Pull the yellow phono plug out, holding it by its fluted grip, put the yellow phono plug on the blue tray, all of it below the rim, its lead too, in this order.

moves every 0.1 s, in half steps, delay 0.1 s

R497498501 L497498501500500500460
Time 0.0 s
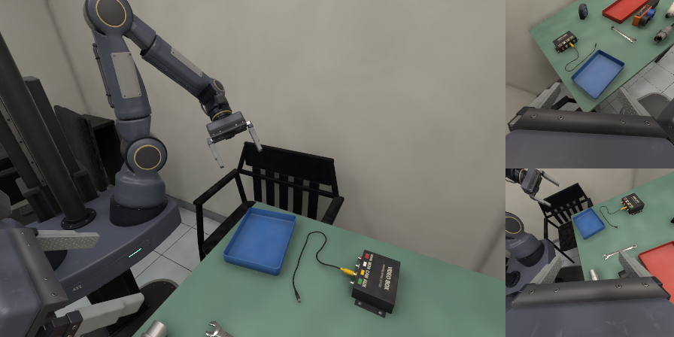C530 R451568306542564565572520434110e364503305 L487587414538567436408523469110e416494423

L507500492501496503460
L520502477503492505460
L535506457504488508460
L548508442505482510460
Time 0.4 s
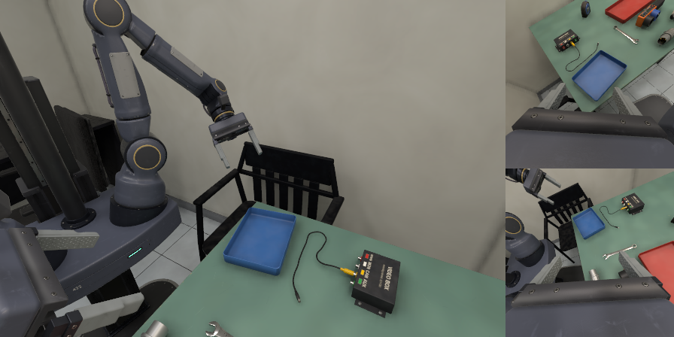C530 R451568306542564565572520434110e364503305 L490588411539569438408521466083e415494423

L558512432507478511460
L563516428506476513460
L564520426506476513500
L560522431506476513500
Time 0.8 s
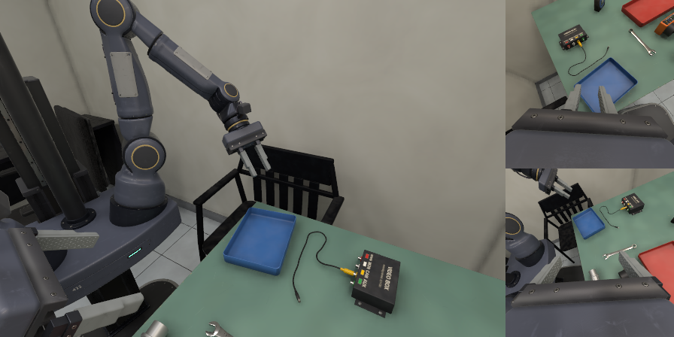C530 R451568306542564565572520434110e364503306 L502591396541575448413515453026e419494427

L553520439505480510500
L543514453504484508500
L533512462503486505500
L528510467503488505500
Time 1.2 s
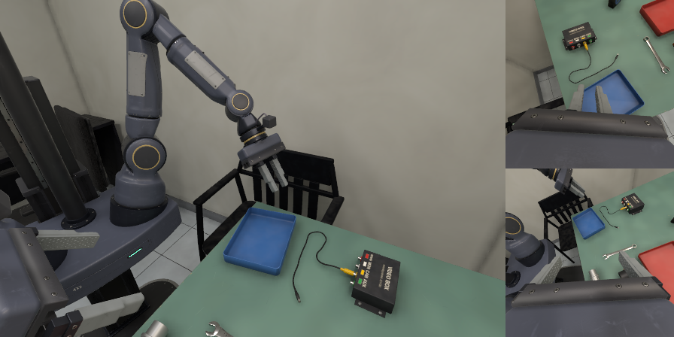C530 R451568306542564565572520434110e364503306 L513595385541580456419510443022e433497434

L528512467503488505500
L526512471503490505500
L523512474503490503500
L520512477503490503500
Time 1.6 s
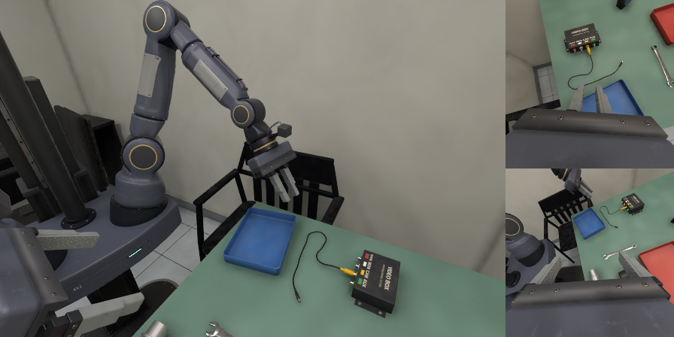C530 R451568306542564565572520434110e364503306 L519598378541582461423508437022e444501438

L518512476503490505500
L518512478503492505500e531506470
L520512477503492505500e524500451
L523514474503490505500e524498438
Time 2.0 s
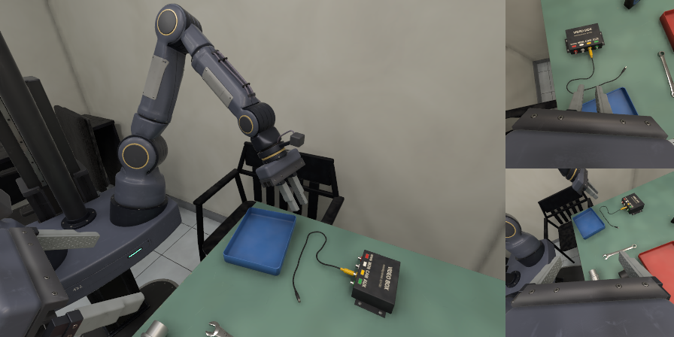C530 R451568306542564565572520434110e364503306 L523601373541584465427507432022e452504435

L526520471503488505500e527502431
L527520469503488505500e527504431
L528522467504488506500e527508429
L539534458506484508500e535518406
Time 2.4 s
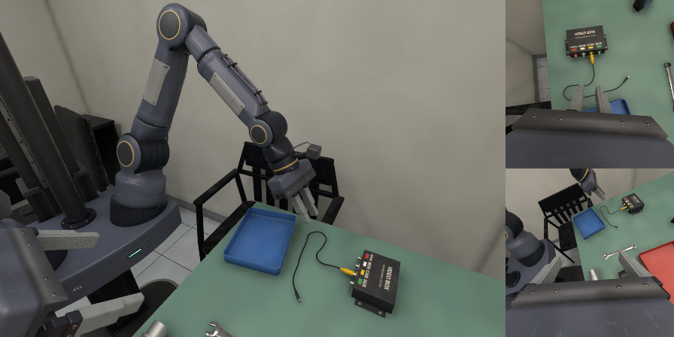C530 R451568306542564565572520434110e364503306 L529606367539587470432505427022e457504422

L548550448507480511500e543534381
L551560447506478513500e542546377
L546562454505478512500e537554386
L533554471504482508500e528550414
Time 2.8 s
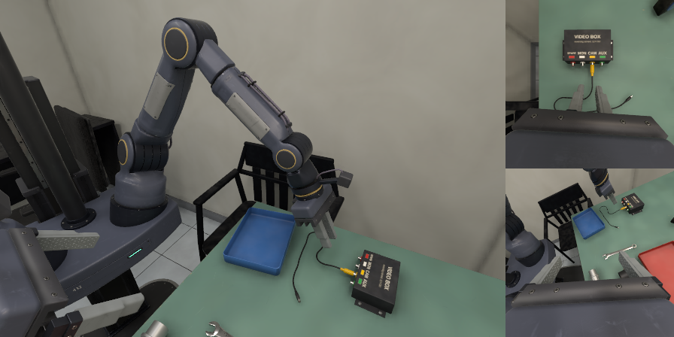C530 R451568306542564565572520434110e364503306 L539617357535591479443503418022e465510400

L520542483504488506500e521540442
L510524495e512524468
L503508499500498500500e506510487
hold
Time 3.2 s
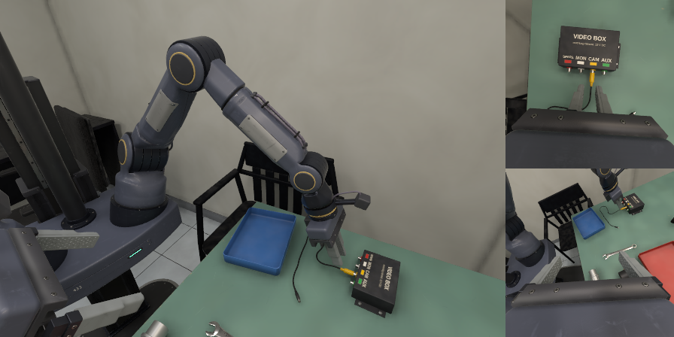C530 R451568306542564565572520434110e363503306 L544625353533593484449503414022e470518387

hold
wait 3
L497496503
hold
hold
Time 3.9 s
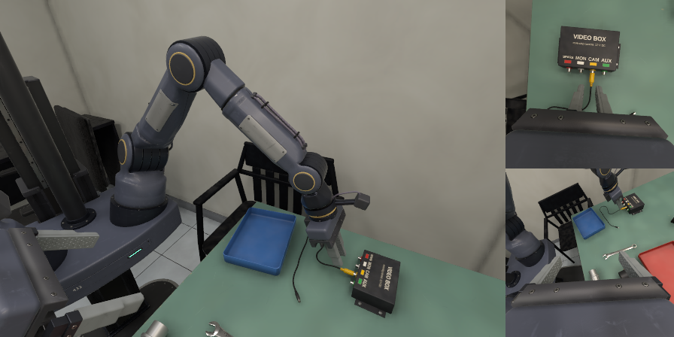C530 R451568306542564565572520434110e363502306 L543624353533593484449503414022e470518387

hold
L506508494
L513520485499500502500e513526473
L516530484e514532464
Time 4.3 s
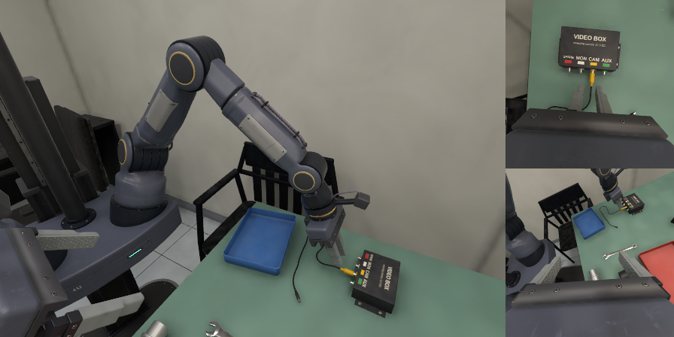C530 R451568306542564565572520434110e364502306 L544625353533593484449503414022e470519387

L515532486e513532466
L513526494e512526477
L508520496e508522482
L503510499
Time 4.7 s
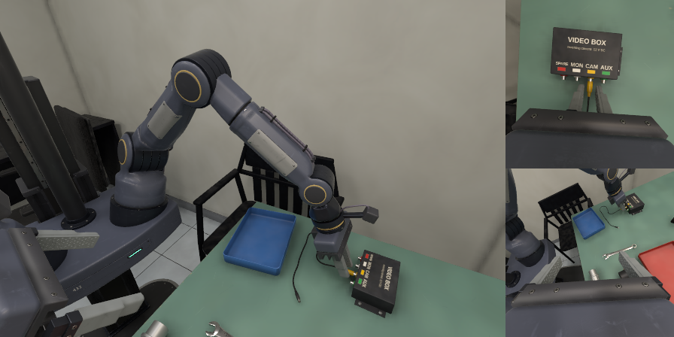C530 R451568306542564565572520434110e364502306 L547631350532593484449503414022e473525380

hold
hold
L497498501500500500479
hold
hold
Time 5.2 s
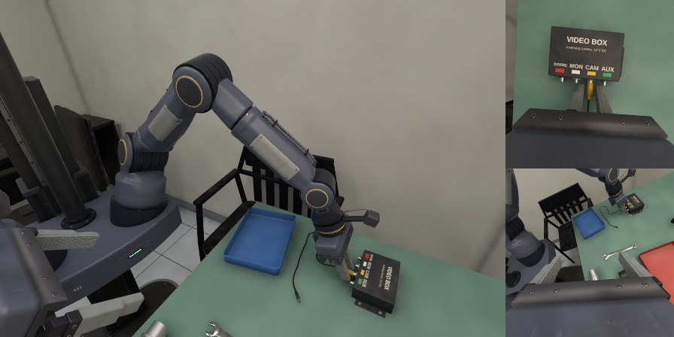C530 R451568306542564565572520434110e363503306 L548633350532593484449503414022e473526379

hold
hold
hold
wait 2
L495498503501500498500
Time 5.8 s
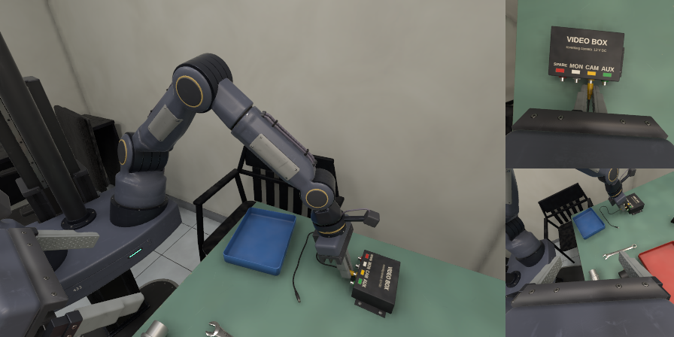C530 R451568306542564565572520434110e363503306 L548633350532593484449503414010e473526379

L492498506
L487498508e491494495
L481498513500502500500e489492494
L474498517e489490496
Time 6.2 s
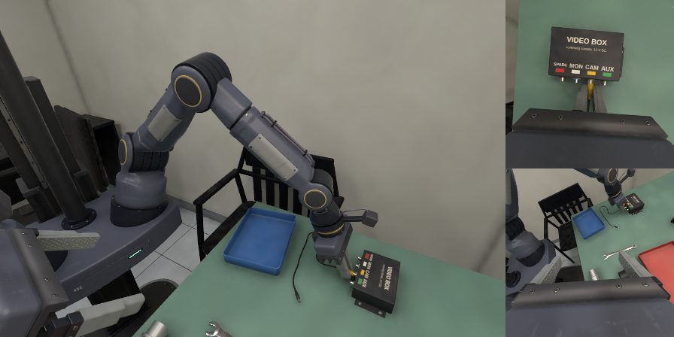C530 R451568306542564565572520434110e363503306 L548633350534592483449503414010e473525379

L466494521e486486498
L466486521e480482496
L474474515501498503500e473480493
L476448509e461470496
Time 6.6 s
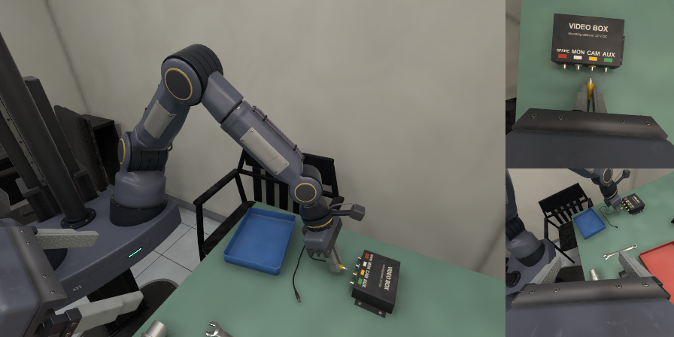C530 R451568306542564565572520434110e363502306 L542631353533593484449503414010e469522379

L480420504e453460504
L487404496
L493394489498500499500
L495392484e448468500
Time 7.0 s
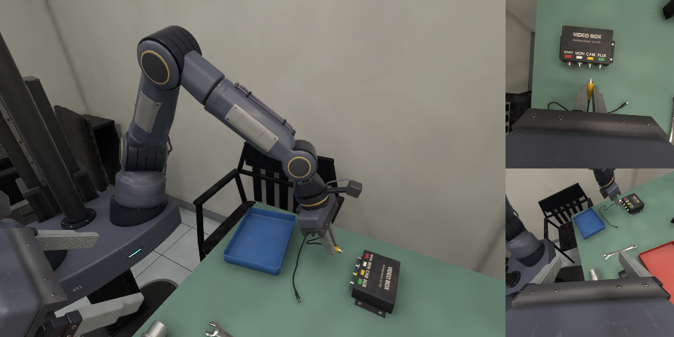C530 R451568306542564565572520434110e364502306 L539615353533593484449503414010e460514380

L496390480499502497500e450474499
L493392475497502497500e457478503
L493394477
L489394475496500499500e463484497
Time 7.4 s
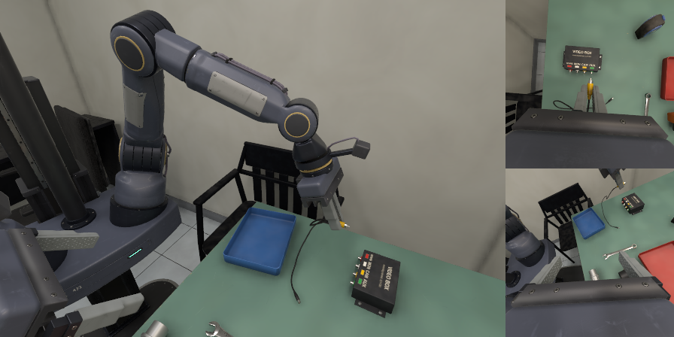C530 R451568306542564565572520434110e364503306 L538592349534592481448502414010e450508381

L485394474496500499500e466488495
L481396473496500499500
L481394475496500499500
L479394474496502499500
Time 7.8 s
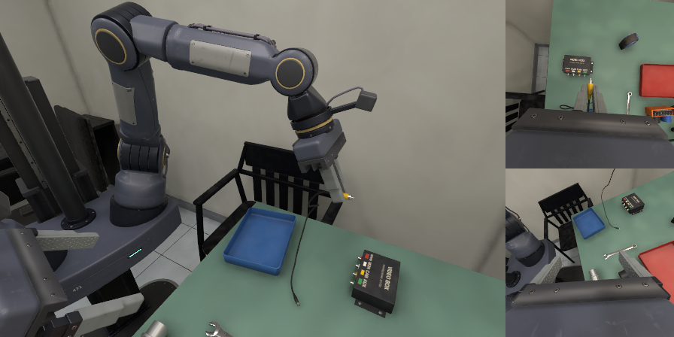C530 R451568306542564565572520434110e364503306 L535570343535591479449500414010e442504382

L474398477496502499500
L469398479
L461398483496500501500e479494500
L454402492e471494493
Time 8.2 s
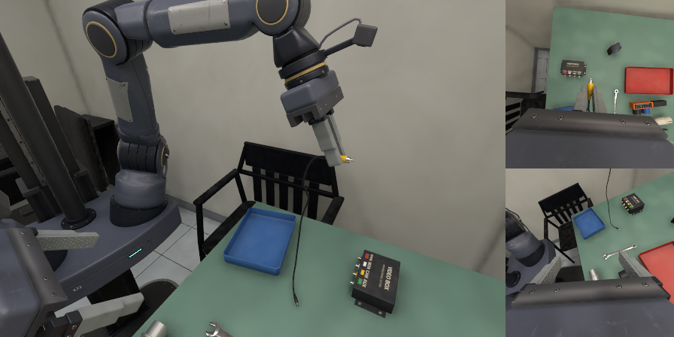C530 R451568306542564565572520434110e364503306 L529549338536590477448499415010e438502384

L445406501497502501500e464494495
L435414519e454490506
L429432536499500502500e447486521
L424450553e437480538
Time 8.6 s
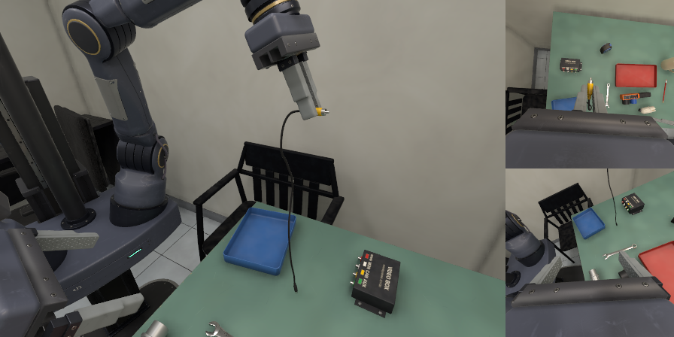C530 R451568306542564565572520434110e364503306 L518530340535590475447497415010e430500384

L425468562501500503500e435480546
L430484568503500503500e431488537
L440496562e435498513
L452504552504498501500e442504498
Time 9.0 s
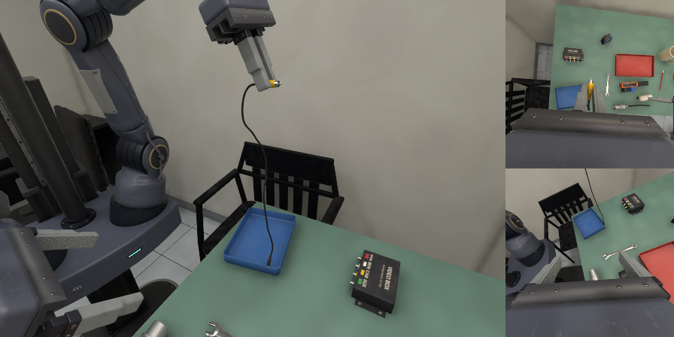C530 R451568306542564565572520434110e364503306 L503524352534591475447496415010e415496393

L462506545504498501500e454506492
L472506535e468508490
L481504525502500501500e478506489
L489502513
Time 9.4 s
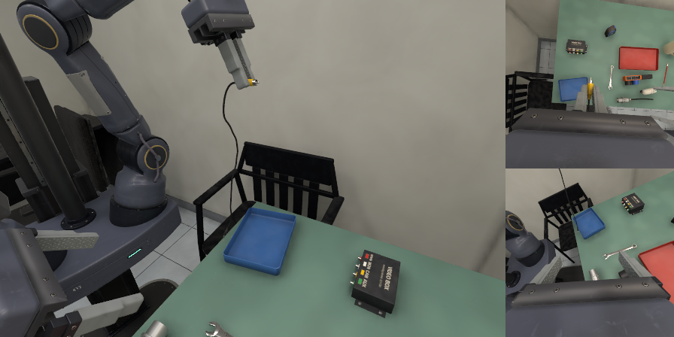C530 R451568306542564565572520434110e364503306 L495525360534591477448497414010e405497392

hold
L499500504
hold
hold
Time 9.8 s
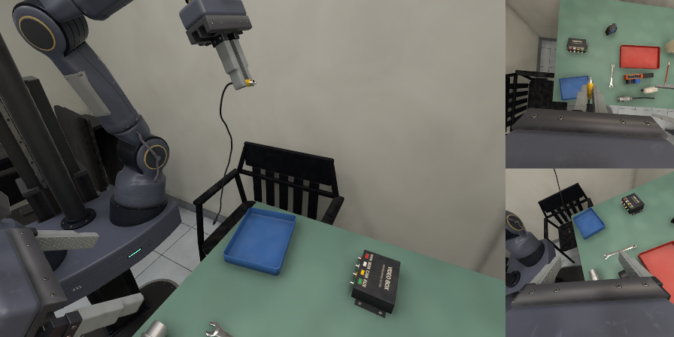C530 R451568306542564565572520434110e364503306 L495525361534591477448498415010e403497392

hold
hold
hold
hold
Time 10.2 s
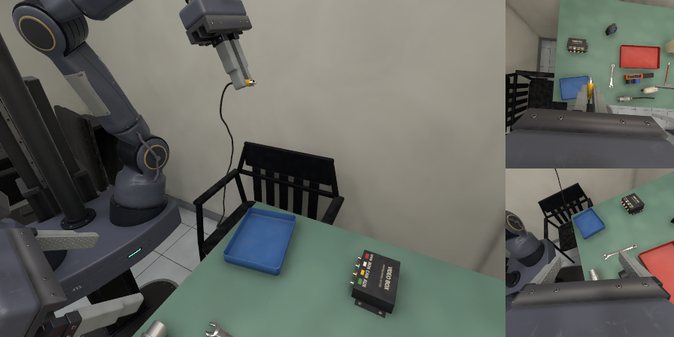C530 R451568306542564565572520434110e364503306 L495525361534591477448498415010e403497392

hold
hold
hold
hold
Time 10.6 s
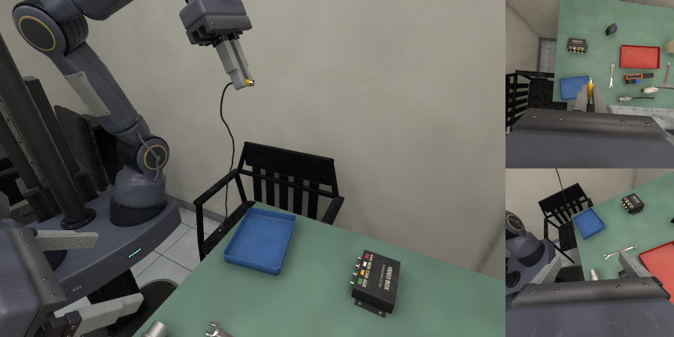C530 R451568306542564565572520434110e364502306 L495525361534591477448498415010e403497392

hold
hold
hold
hold
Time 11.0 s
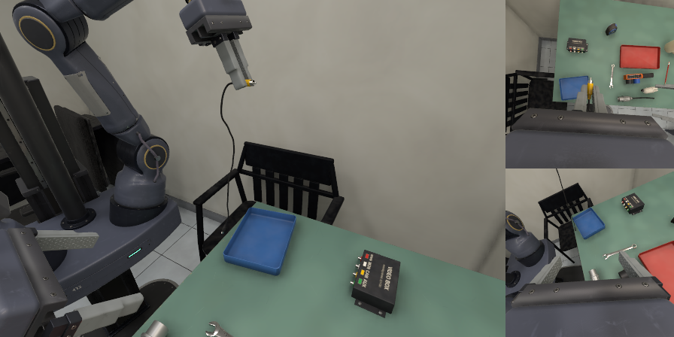C530 R451568306542564565572520434110e364502306 L495525361534591477448498415010e403497392

hold
hold
hold
hold
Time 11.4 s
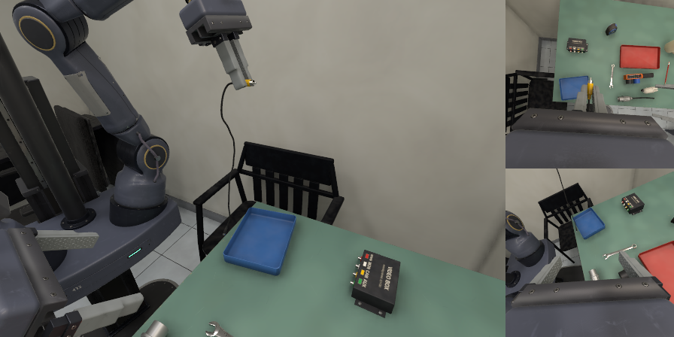C530 R451568306542564565572520434110e364503306 L495525361534591477448498415010e403497392

hold
hold
hold
hold
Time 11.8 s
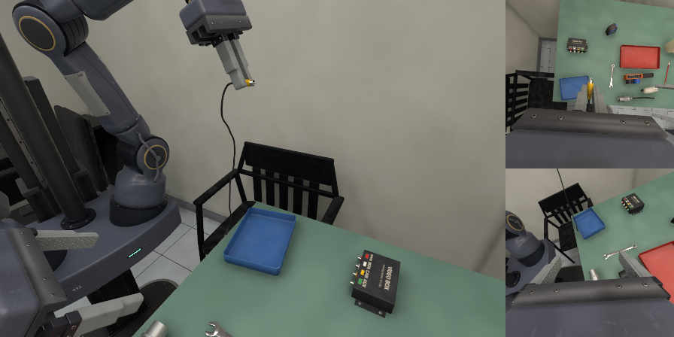C530 R451568306542564565572520434110e364503306 L495525361534591477448498415010e403497392

hold
hold
hold
hold
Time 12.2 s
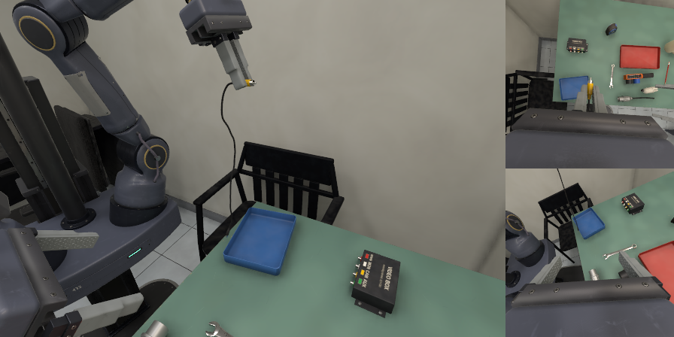C530 R451568306542564565572520434110e364503306 L495525361534591477448498415010e403497392

hold
hold
hold
hold
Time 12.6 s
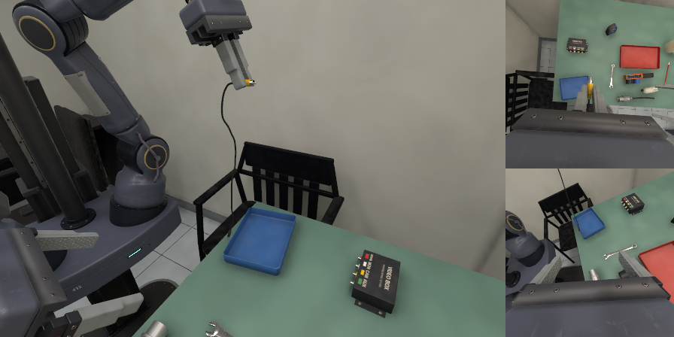C530 R451568306542564565572520434110e364503306 L495525361534591477448498415010e403497392

hold
hold
hold
hold
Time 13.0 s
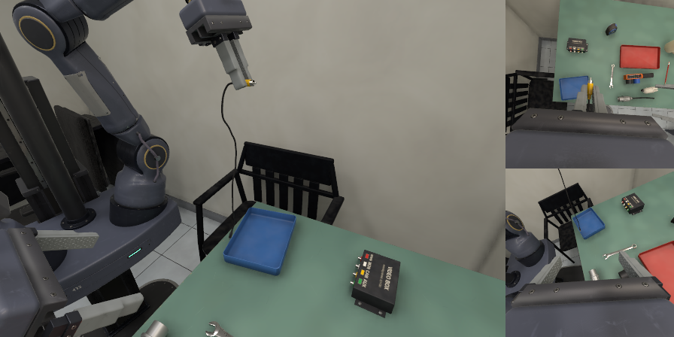C530 R451568306542564565572520434110e364503306 L495525361534591477448498415010e403497392

hold
hold
hold
hold
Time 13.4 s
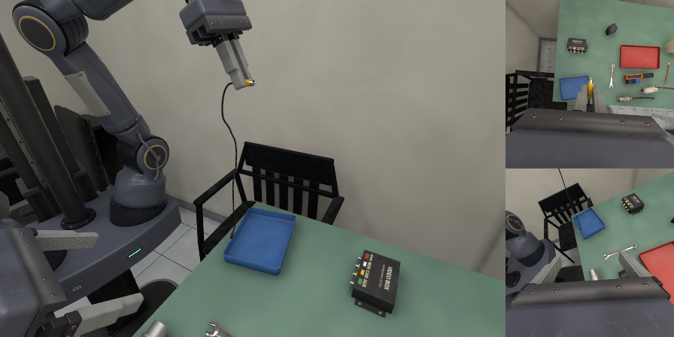C530 R451568306542564565572520434110e364503306 L495525361534591477448498415010e403497392

hold
hold
hold
hold
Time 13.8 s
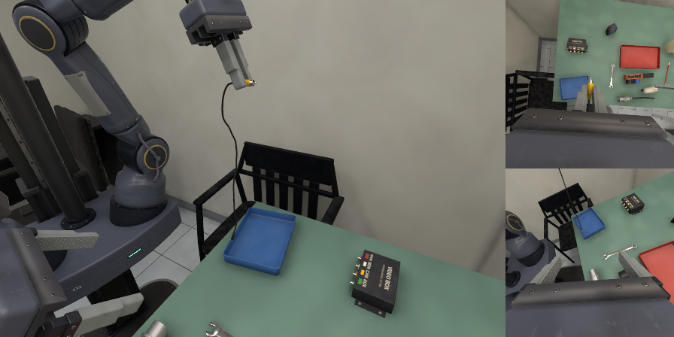C530 R451568306542564565572520434110e364502306 L495525361534591477448498415010e403497392

hold
hold
hold
hold
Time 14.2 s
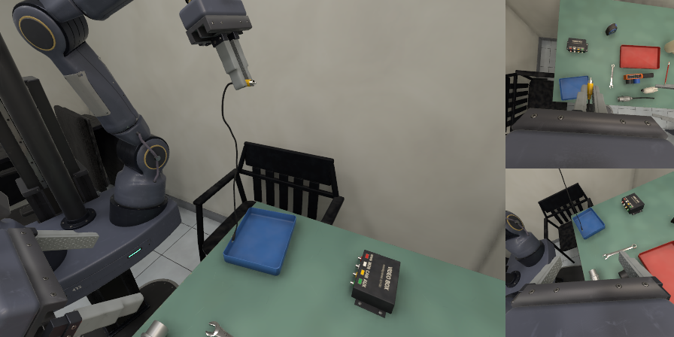C530 R451568306542564565572520434110e364502306 L495525361534591477448498415010e403497392

hold
hold
hold
hold
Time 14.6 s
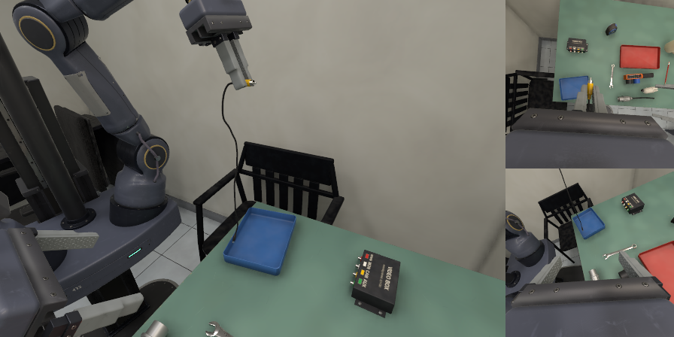C530 R451568306542564565572520434110e364502306 L495525361534591477448498415010e403497392

hold
hold
hold
hold
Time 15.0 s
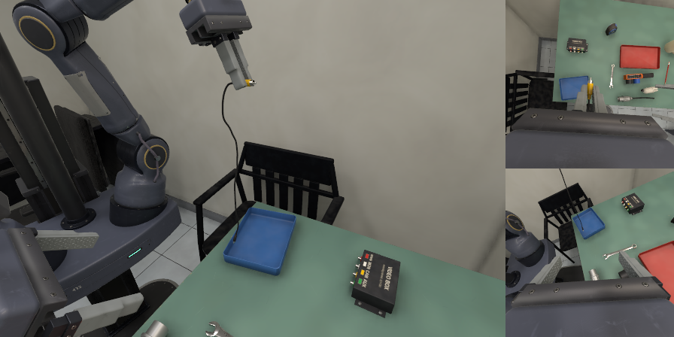C530 R451568306542564565572520434110e364503306 L495525361534591477448498415010e403497392

hold
hold
hold
L491512514501498503500
L484530529501496503500
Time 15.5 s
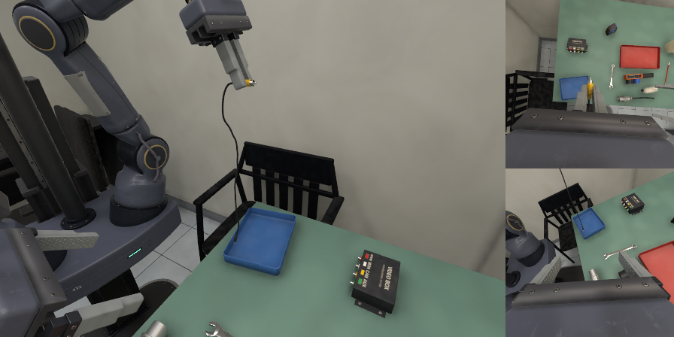C530 R451568306542564565572520434110e364503306 L495525361534591477448498415010e403497392

L481550540501494503500
L481564546501490503500
L491578548503488503500
L503584543503488503500
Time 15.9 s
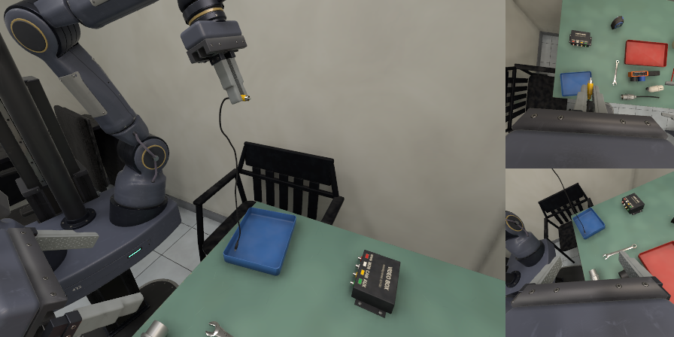C530 R451568306542564565572520434110e364503306 L492535368533592479452497412010e397498393

L519586531501490503500e507502492
L527590521502490501500e520498492
L530592510502492501500
L530590497
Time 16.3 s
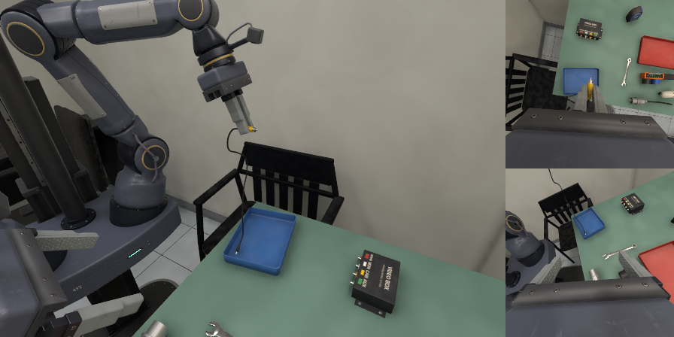C530 R451568306542564565572520434110e364503306 L495553375533593483459498409010e398499391

L525590487499498502500
L521590480499500502500e541506463
L514592475e541510459
L507592471497502501500e540508469
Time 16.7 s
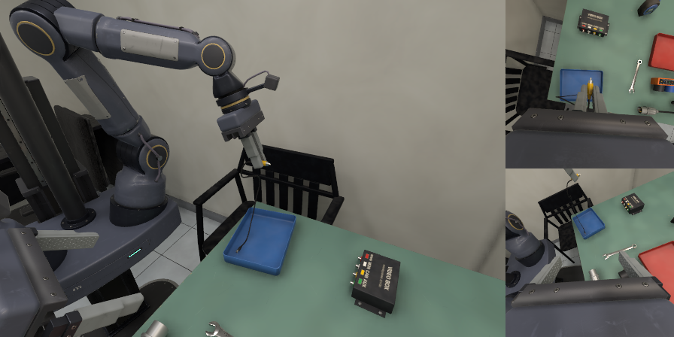C530 R451568306542564565572520434110e364503306 L501573373531594485461498408010e406499386

L497590470497500503500
L491588470497500503500
L484590472497498503500
L479590474496496505500
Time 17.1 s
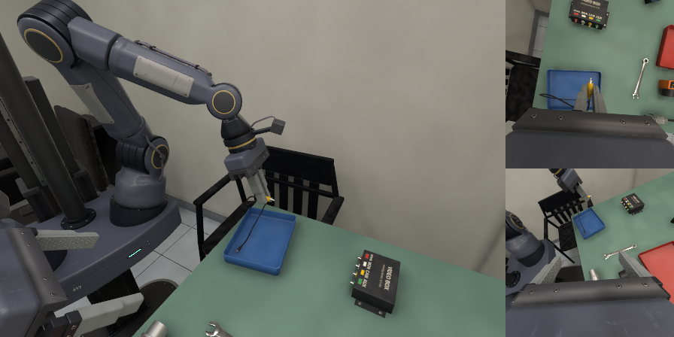C530 R451568306542564565572520434110e364503306 L501592366529594484461496408010e414501379

L476590484496494505500
L478586495497496503500
L483582507499498502500
L489576515501498503500
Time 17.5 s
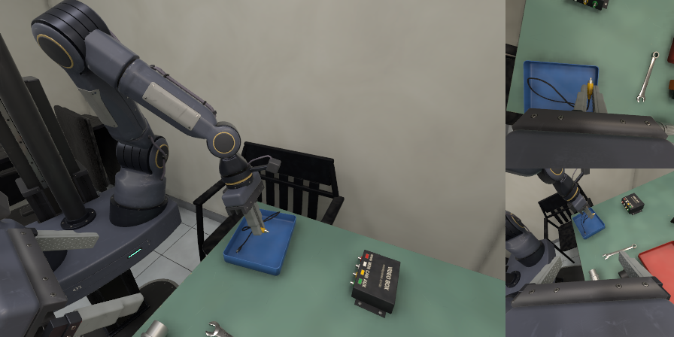C530 R451568306542564565572520434110e364503306 L497611363527595483464493407010e423503375

L493566517
L496556513500500500500
L496546511
L499538508
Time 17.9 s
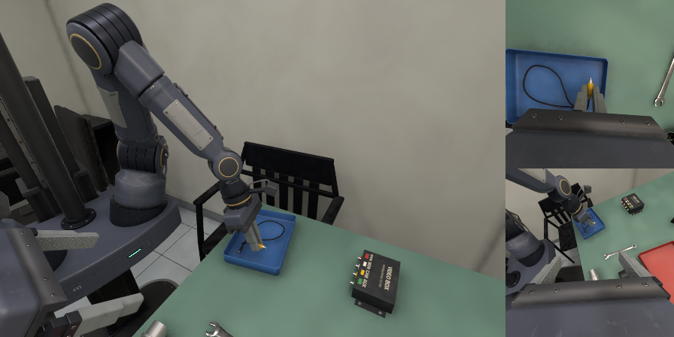C530 R451568306542564565572520434110e364503306 L495626365526595484465494407010e437505376

L499530504
L499524502
hold
L499502502
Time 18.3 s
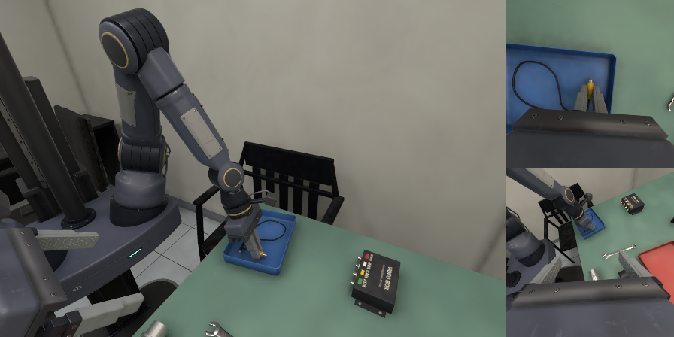C530 R451568306542564565572520434110e364503306 L495633366526595484465494407010e446507380

hold
hold
hold
hold
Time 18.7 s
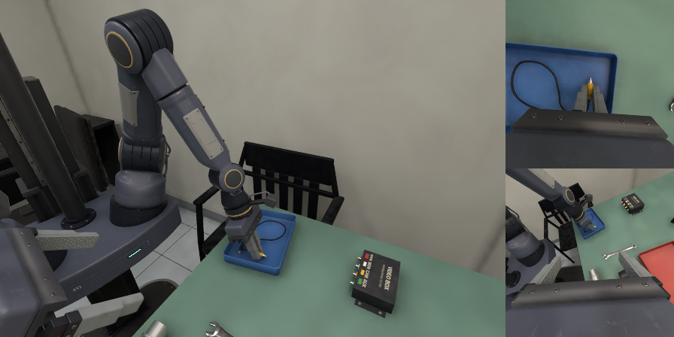C530 R451568306542564565572520434110e364503306 L496634366526595484465494407010e447507380

hold
hold
hold
hold
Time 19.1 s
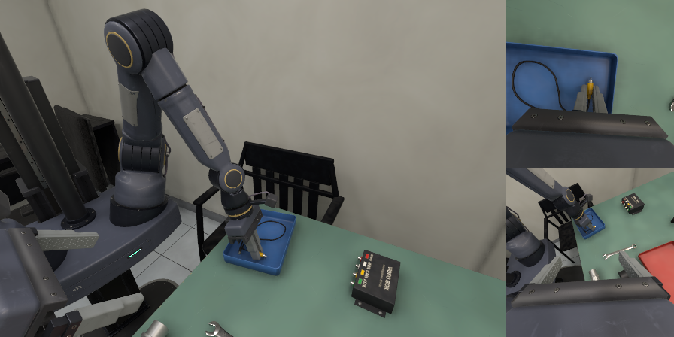C530 R451568306542564565572520434110e364503306 L496634366526595484465494407010e447507380

hold
hold
hold
hold
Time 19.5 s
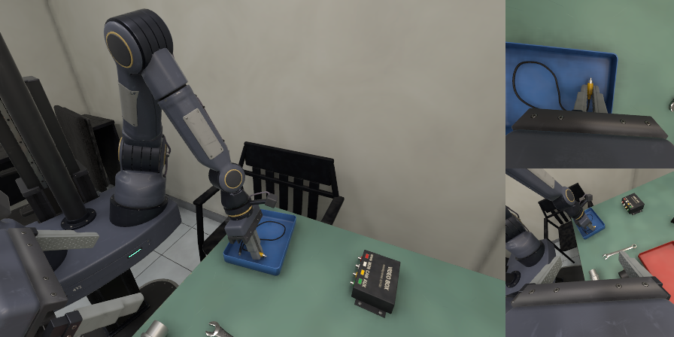C530 R451568306542564565572520434110e364503306 L496634366526595484465494407010e447507380

hold
hold
hold
hold
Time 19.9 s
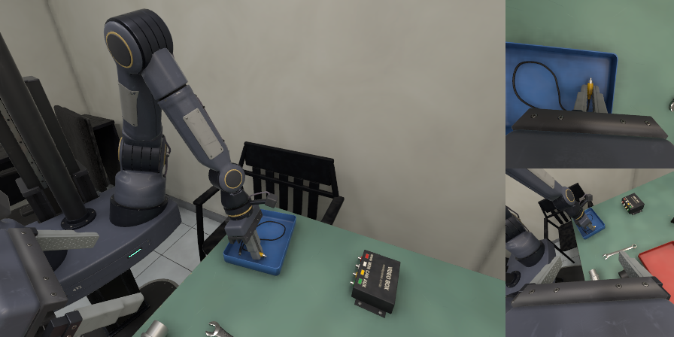C530 R451568306542564565572520434110e364503306 L496634366526595484465494407010e447507380

L498498499500500500513
hold
L499500502
hold
